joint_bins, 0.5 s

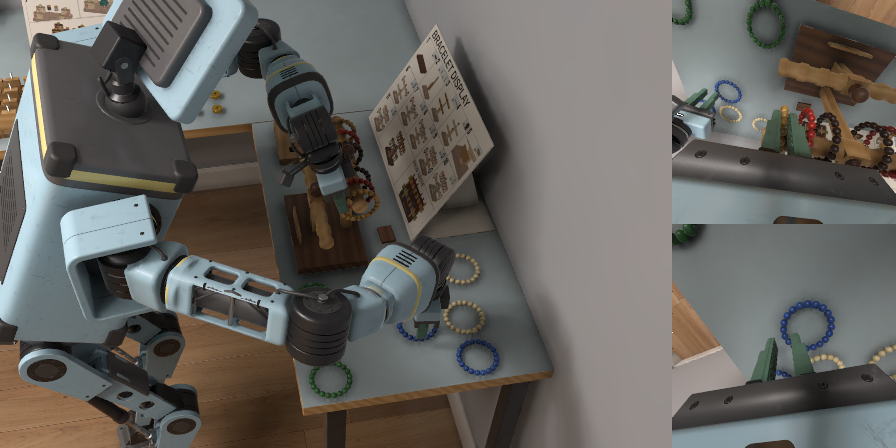R joints 117 44 -110 82 -86 72 -128, 572 -312 46, 0 0 -100, 26 96 0, 20. L joints 119 -1 -84 89 -102 94 -97, 474 -95 207, 26 -4 -96, 11 99 -1, 10. Torso joints 417. Base. Camera 92 -1253 1481, 21 64 -74, 96 -29 1

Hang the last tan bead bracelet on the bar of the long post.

116 124 127 120 123 118 126 47 127 127 126 126 128 129 127 1 128 128 128 128
